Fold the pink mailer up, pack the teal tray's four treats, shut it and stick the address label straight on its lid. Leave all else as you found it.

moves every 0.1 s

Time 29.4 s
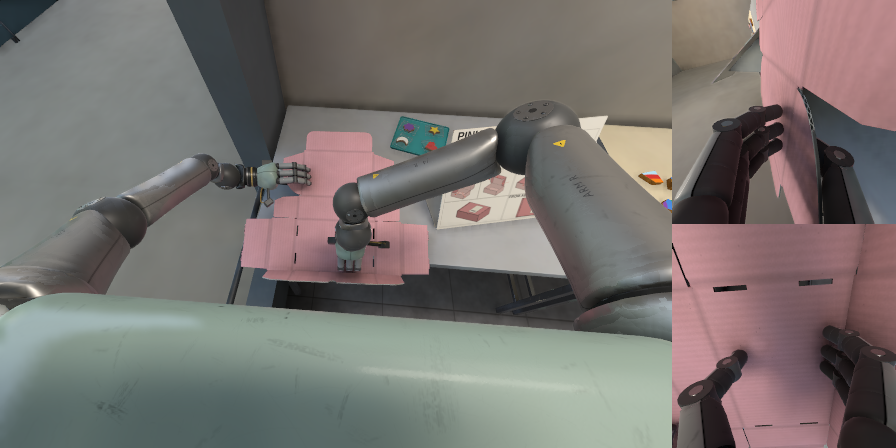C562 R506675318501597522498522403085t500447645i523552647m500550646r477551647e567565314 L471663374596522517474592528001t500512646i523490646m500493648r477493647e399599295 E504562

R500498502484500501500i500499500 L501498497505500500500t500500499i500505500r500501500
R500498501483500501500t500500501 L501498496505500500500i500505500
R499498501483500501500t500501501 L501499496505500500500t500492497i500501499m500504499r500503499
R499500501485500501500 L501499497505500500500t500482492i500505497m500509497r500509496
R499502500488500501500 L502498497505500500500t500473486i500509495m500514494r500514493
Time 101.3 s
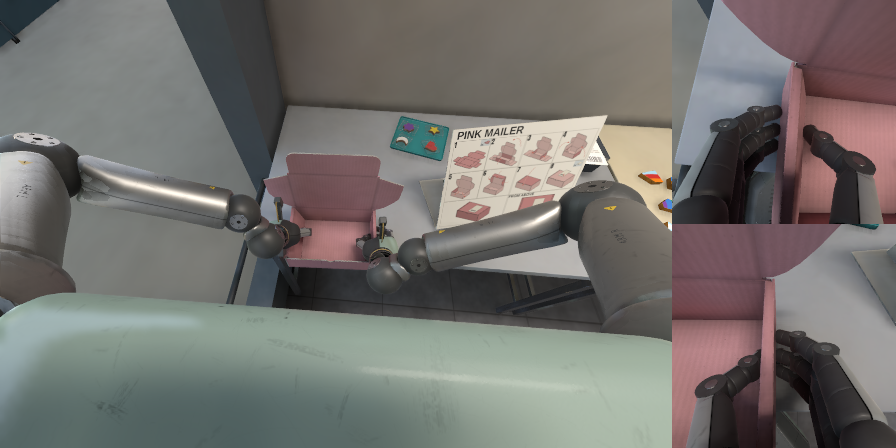C562 R527673326508570571599489499004t500475643i523498646m500496645r477494644e598586296 L464673332507585553600493498023t500530644i523489645m500489646r477488646e390572305 E504562

L498497499500500482500t500477492m500513495r500514494e464489474
L498497500500501482500t500477492i500510497m500516494r500518493
Rt500520493r500493495 L498497500500501482500r500519493
L499497500500500481500t500479492m500515495r500519493e475503471
L500497500500500481500i500506498r500519493e478508470
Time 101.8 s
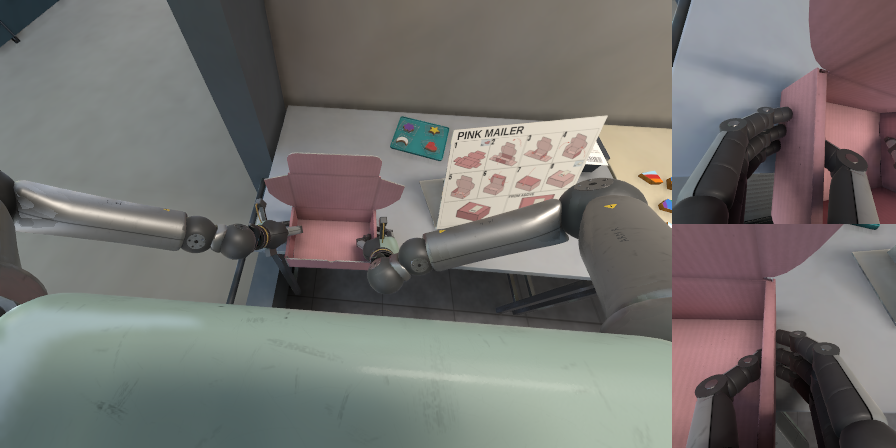C562 R527674326508570571599489500004t500475643i523498646m500496645r477494644e598585296 L462673332532579552593464498006t500520643i523500642m500496644r477491646e374570291 E504562

L501497500500500487500t500483493i500505499m500513495r500521492
L503496500501499494500t500481492m500512495
Lr500522491
hold
Lt500481492i500501499m500511495r500517493
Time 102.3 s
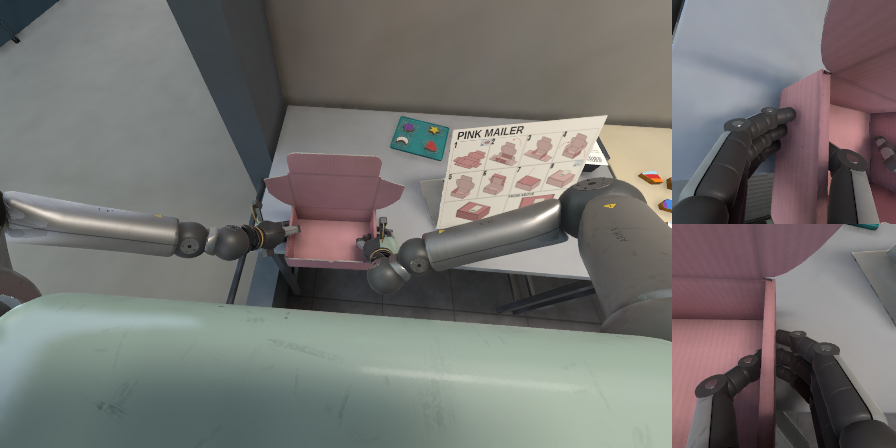C562 R527673326508570571599489499004t500475643i523498646m500496645r477494644e598585297 L461672332538577552590457497008t500522644i523503642m500497645r477491647e371571287 E504562

L504497499503499502500t500486495i500498501m500508497r500515495
L504496499506499508500t500490496i500497501m500506498r500513496
L504497499507499511500t500492497m500505498r500511496
L504498499507498513500t500494498i500496502m500504498r500509497
L503498498508498514500t500495498
